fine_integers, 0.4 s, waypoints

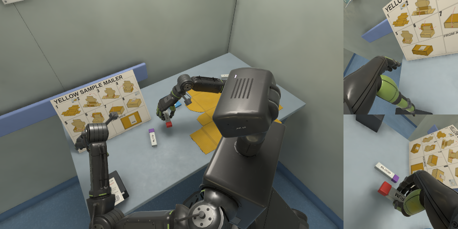R 434 -217 866, 0 1 -100, 72 70 1, 22, tips 16 29 124, 20 66 126, 4 66 125, -12 65 122, -27 62 109. L 574 137 959, 0 0 -100, -100 0 0, 96, tips 15 12 123, 21 -106 124, 4 -106 125, -13 -107 122, -28 -104 102. Base. Camera 37 365 1687, 35 -56 -75, -87 -48 -5
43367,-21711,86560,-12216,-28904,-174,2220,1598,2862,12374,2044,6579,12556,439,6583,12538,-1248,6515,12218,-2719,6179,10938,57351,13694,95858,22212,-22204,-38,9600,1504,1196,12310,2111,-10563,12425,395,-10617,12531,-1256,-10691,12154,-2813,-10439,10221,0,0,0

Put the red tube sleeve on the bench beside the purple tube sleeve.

38911,-13200,85554,-15151,-27403,-134,778,1499,5363,11473,2003,4950,12043,403,5909,12263,-1220,6060,12062,-2707,6223,10940,57363,13700,95850,22213,-22208,-14,9600,1503,1195,12310,2112,-10563,12425,394,-10616,12531,-1257,-10692,12153,-2814,-10438,10221,4,-1,-2
